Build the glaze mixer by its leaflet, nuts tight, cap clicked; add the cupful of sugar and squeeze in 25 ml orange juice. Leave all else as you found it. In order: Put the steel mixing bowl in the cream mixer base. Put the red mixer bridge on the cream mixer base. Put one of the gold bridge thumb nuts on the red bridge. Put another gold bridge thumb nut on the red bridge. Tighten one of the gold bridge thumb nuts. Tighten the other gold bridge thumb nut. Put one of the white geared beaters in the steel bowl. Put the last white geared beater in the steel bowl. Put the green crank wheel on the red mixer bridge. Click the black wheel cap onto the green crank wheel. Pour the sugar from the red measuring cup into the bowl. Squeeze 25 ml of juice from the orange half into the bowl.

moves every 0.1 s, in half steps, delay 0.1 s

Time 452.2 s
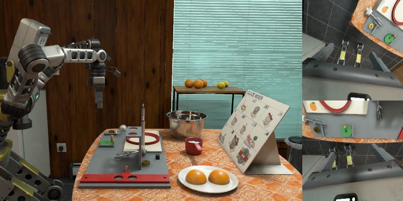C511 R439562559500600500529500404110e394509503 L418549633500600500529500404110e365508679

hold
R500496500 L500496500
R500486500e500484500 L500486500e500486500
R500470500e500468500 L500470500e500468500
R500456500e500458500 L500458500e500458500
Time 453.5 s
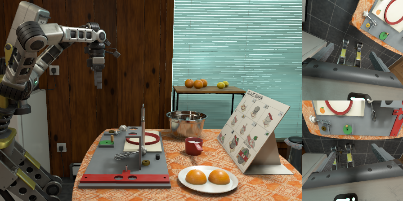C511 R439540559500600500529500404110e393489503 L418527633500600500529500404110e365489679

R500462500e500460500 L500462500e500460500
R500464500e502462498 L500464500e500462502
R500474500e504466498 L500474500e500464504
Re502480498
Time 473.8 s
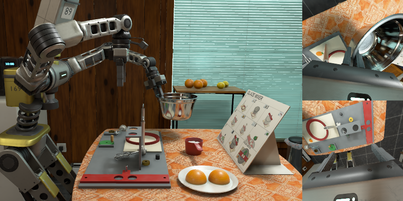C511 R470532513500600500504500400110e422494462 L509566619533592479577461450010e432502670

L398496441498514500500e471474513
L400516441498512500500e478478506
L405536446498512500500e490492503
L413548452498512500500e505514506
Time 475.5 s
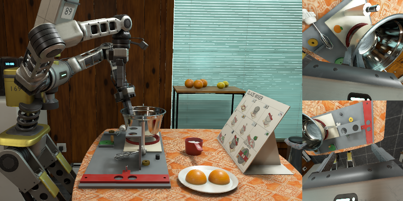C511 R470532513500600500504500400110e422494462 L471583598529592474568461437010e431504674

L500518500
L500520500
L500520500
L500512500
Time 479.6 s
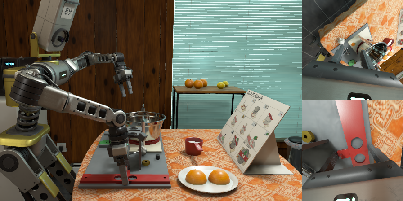C511 R478611484518598500503500400089e413528447 L464563638529592473567461437050e393517699

R500502500500500500490
R500500500500500500490
R492494501500500500490
R482486500
R468480499
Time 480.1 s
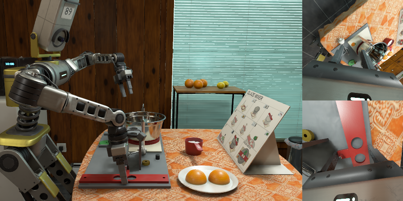C511 R476610484517598500503500400089e412528447 L464564638529592473567461437050e393517699

R458480500
R452482498
R452478498
R462458501
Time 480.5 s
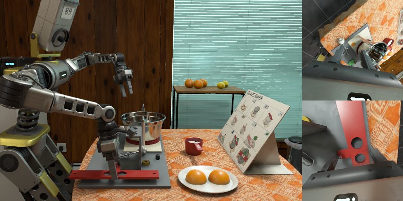C511 R467606484518598500503500400089e404529444 L464563638529592473567461437050e393517699

R478434506500502500500
R495410514500516500500
R506396524500534500500
R511390535500542500500
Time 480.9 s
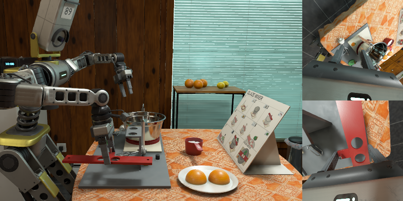C511 R463591486518598499494500400089e396529442 L464563638529592473567461437050e393517699

R514392543500544500500
R520404563500544500500e575446527
R527422582500544500500e592434542
R533448599500544500500e604436559
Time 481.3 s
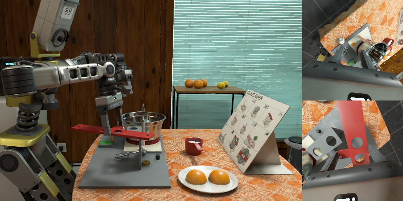C511 R467570497516598493462500408089e408521445 L464563638529592473567461437050e393517699

R532472610500544500500e605446573
R532488612500544500500e600452585
R534494613502544500500
R536498615502544500500
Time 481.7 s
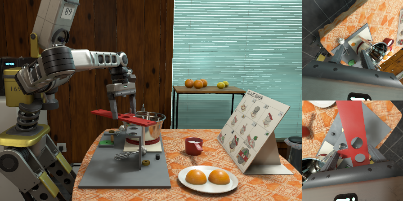C511 R474564520513598488433499425089e430509461 L464563638529592473567461437050e393518699

R534500615502544498500
R534500613500544498500
R534498613500544500500e553488618
R534498615502544500500e541492621
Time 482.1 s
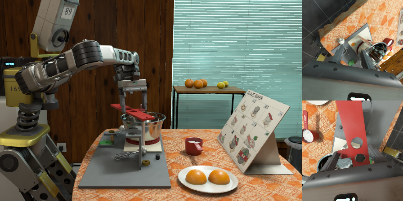C511 R481564545508598484412500452089e446504484 L464563638529592473567461437050e393517699

R534498613502544498500
R534500611500542498500
R534500605500540500500
R528502590502532500500
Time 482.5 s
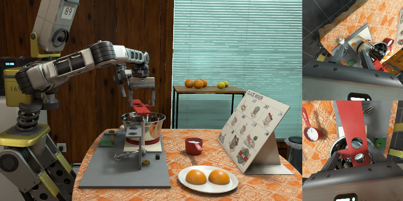C511 R488564569503598482402500482089e454505511 L464563638529592473567461437050e393518699

R522506568502522498500
R516514539
R507520515
R504514502 L500500500
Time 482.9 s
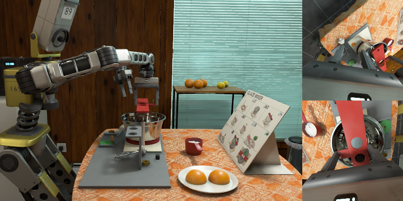C511 R492566582501598483400500496089e454509529 L464563638529592473567461437050e393518699

R502504500500502500500
hold
hold
R502506496
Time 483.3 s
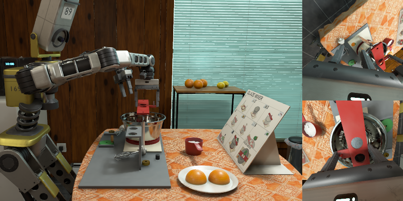C511 R492568582501598483400500497089e454510530 L464563638529592473567461437050e393518699

R502512496
R500510496500500502500
hold
hold
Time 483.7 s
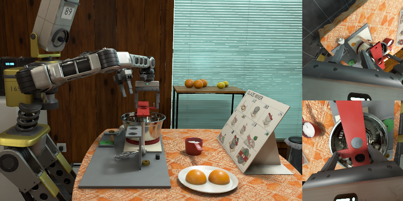C511 R492570581500598483400500496089e455511529 L464563638529592473567461437050e393518699

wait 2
R500504500
R500510500
R500516500
R500516500
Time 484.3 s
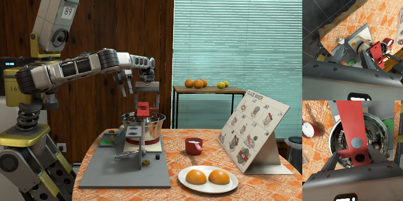C511 R492571581500598483400500497089e455512529 L464563638529592473567461437050e393518699

R500516500
R500516500
R500514500
R500516500
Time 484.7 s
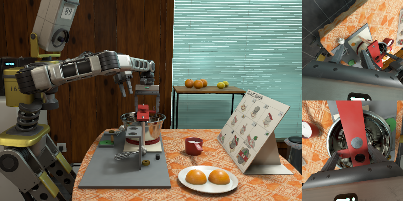C511 R492574581500598483400500497089e455513529 L464563638529592473567461437050e393518699

hold
hold
R500508500
R498500500
hold
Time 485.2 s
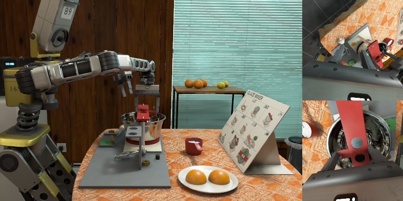C511 R492574581500598483400499497089e455513529 L464563638529592473567461437050e393518699

hold
R500502500
R500506500
R500508500
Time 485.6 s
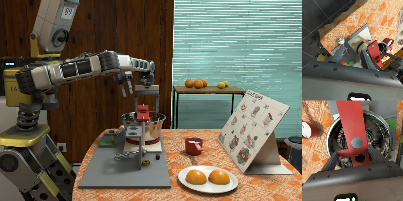C511 R492575581500599483400500497089e455514529 L464563638529592473567461437050e393518699

R500506500
hold
hold
R500502500500500500515 L489520487499482508491
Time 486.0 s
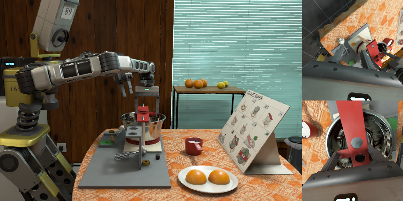C511 R492576581500598483400500497089e455514529 L464563638529592473567461437050e393518699

R500500500 L477544472498462520500
R500484500 L466566455499440528500
R500464498500502500500 L459580443501424534500
R501448484500506500500 L452586440503418534500e591478460
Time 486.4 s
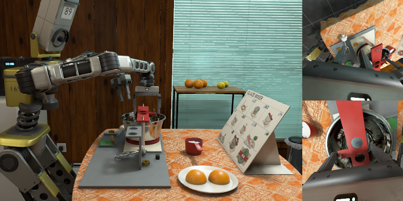C511 R492575581500598483400500497104e455514529 L460572632523595479585470458041e399515697

R505442465502512502500 L452586440505418532500
R510454435502530504500 L455580442508420527500
R512472407503550506500 L459572447510426523500
R514484390501562508500e499488418 L468556459509440515500
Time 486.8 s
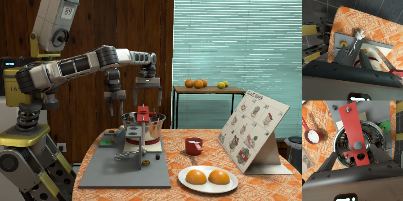C511 R493564574497599484400499508104e455508522 L450590619508599493599493514041e420511686

R514490388501564510500e495492422 L477538470507458509500
R514496390497564510500 L489520485503476506500
R514504390495564510500
R513524394493562513500 L500500500
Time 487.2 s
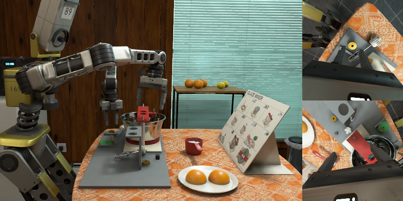C511 R496562550484598489415493553104e454507505 L445599613500600500589500545041e432513677

R511546401491562513500
R510566413489560513500
R509580423487560513500
R508588433485560513500
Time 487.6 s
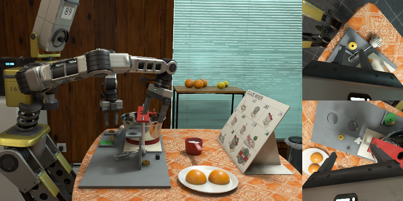C511 R499571529471595493449491586104e453513495 L445599613500600500589500546041e432513677

R507592439483558514500
R502588450485546511500
R498578460491530507500
R492560477494516503500
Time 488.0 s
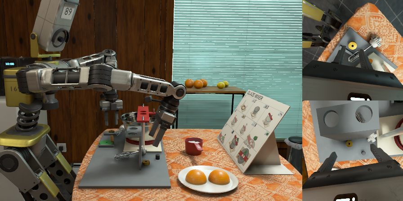C511 R500590515459591498489498599104e455525494 L445599613500600500589500545041e432513677

R489544489
R492524499
R496508500
hold
